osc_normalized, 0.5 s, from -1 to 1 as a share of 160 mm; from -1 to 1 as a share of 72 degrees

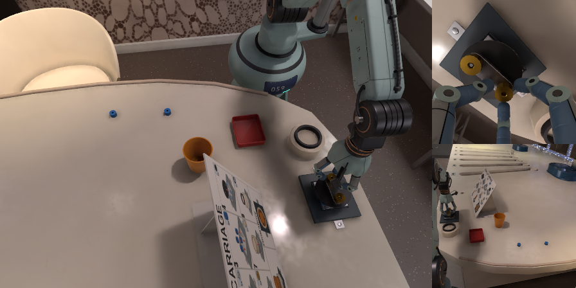R 566 -101 68, 1 0 -100, -99 -12 -1, 32, tips 0 -24 147, 21 12 147, -21 12 147. Base. Camera 778 -492 723, -51 16 -84, 29 96 1

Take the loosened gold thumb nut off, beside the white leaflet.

[0.000, 0.000, 0.000, 0.001, 0.000, -0.005, 0.91, 0.000, 0.044, 0.000, -0.047, -0.025, 0.001, 0.044, -0.024, 0.001, 0.000, 0.000, 0.000]
